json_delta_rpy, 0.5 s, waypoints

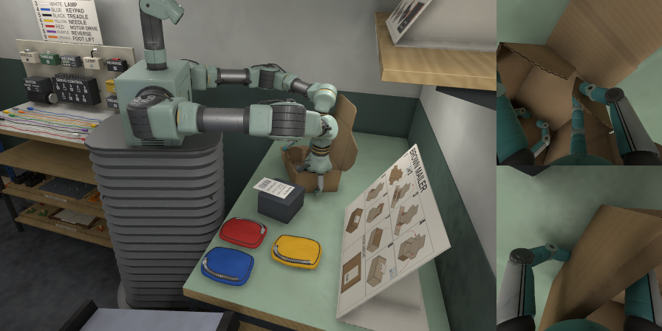R 555 -68 7, 0 3 -100, -6 100 3, 29, tips 0 -22 132, 20 12 132, -19 12 132. L 563 119 54, -14 -2 -99, 26 96 -5, 70, tips 0 9 146, 99 -56 126, -4 -5 146. Base. Camera 304 -1028 645, 1 87 -49, 100 -1 1

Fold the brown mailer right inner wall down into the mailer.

{"right": {"position": {"x": 0.3, "y": 0.0, "z": -0.6}, "thumb": {"thumb_x": 0.0, "thumb_y": 1.5, "thumb_z": -0.4}, "index": {"index_x": 0.5, "index_y": -0.1, "index_z": 0.5}, "middle": {"middle_x": -0.7, "middle_y": -0.7, "middle_z": 0.2}}, "left": {"position": {"x": 0.6, "y": 0.5, "z": -1.3}, "rotation": {"roll": 0.0, "pitch": -0.6, "yaw": 0.0}, "grip": 0.37, "thumb": {"thumb_x": 0.0, "thumb_y": -17.1, "thumb_z": -8.8}, "index": {"index_x": -7.7, "index_y": 5.0, "index_z": 7.3}, "middle": {"middle_x": 7.5, "middle_y": 8.4, "middle_z": -5.7}}}
